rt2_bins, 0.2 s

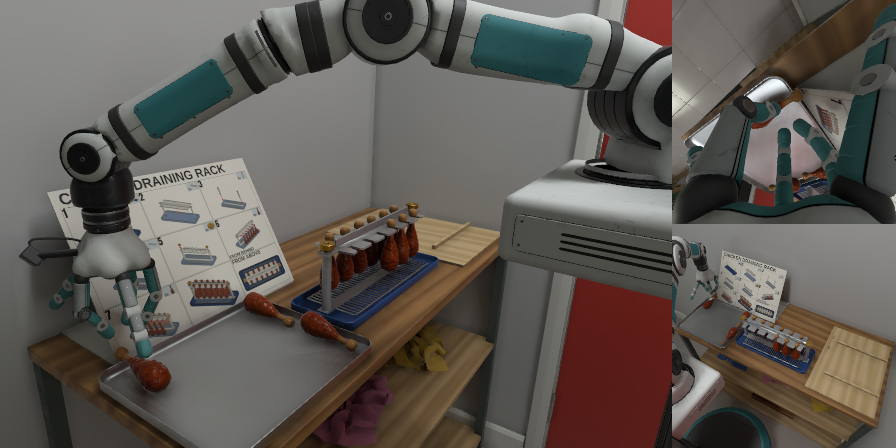R 629 437 874, 0 0 -100, 5 -100 0, 24, tips 0 -20 147, 113 -37 129, 12 16 146, -12 17 146, -113 -36 129. Base. Camera 0 747 1234, 57 -76 -30, -79 -61 2

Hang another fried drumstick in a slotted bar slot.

0 138 130 126 127 127 111 216 128 128 128 128 128 128 128 128 128 128 128 128 128 128 128 128 128 128
